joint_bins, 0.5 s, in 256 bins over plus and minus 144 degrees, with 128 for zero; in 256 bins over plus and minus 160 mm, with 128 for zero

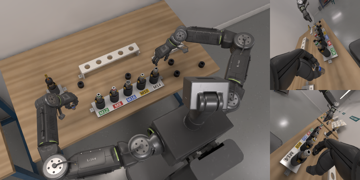R joints 102 56 -109 104 123 -54 -53, 474 -163 189, 0 0 -100, 4 100 0, 47, tips 12 10 104, 20 69 105, 5 69 105, -9 34 51, -18 33 47. L joints 94 81 -100 96 122 -64 -64, 459 368 174, 0 1 -100, -35 94 0, 13, tips 12 -25 104, 20 -50 105, 5 -51 105, -8 -36 47, -18 -35 42. Torso joints 772. Base. Camera -79 367 1284, 38 -26 -89, -48 -87 5

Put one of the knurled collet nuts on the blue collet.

124 132 130 119 130 124 120 173 128 128 128 128 128 128 128 128 128 128 128 130 129 128 129 131 119 129 136 125 131 140 1 128 128 128 128 128 128 128 128 128 128 128 128 128 128 128 129 128 128 128
